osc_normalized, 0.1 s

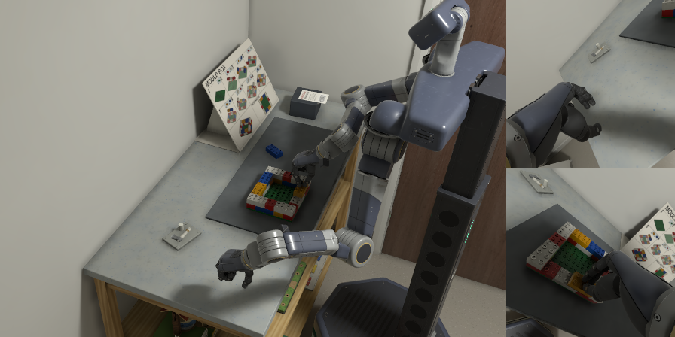R 354 131 77, 0 0 -100, 98 20 0, 0, tips 15 38 125, 24 52 126, 6 53 125, -10 40 66, -21 39 59. L 287 601 79, 0 1 -100, -100 0 0, 39, tips 15 -19 124, 24 -73 125, 7 -73 125, -10 -40 66, -21 -39 59. Base. Camera -300 1441 1269, 43 -66 -62, -83 -56 3

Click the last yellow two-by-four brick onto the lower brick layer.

[0.000, 0.006, -0.004, 0.000, 0.000, 0.000, 1.00, 0.000, 0.009, 0.000, 0.000, 0.000, 0.000, 0.000, 0.000, 0.000, 0.000, 0.000, 0.000, 0.000, 0.000, 0.000, 0.000, 0.000, 0.000, 0.000, 0.000, 0.000, 0.19, 0.000, 0.000, 0.000, 0.000, 0.000, 0.000, 0.000, 0.000, 0.000, 0.000, 0.000, 0.000, 0.000, 0.000, 0.000, 0.000, 0.000, 0.000]
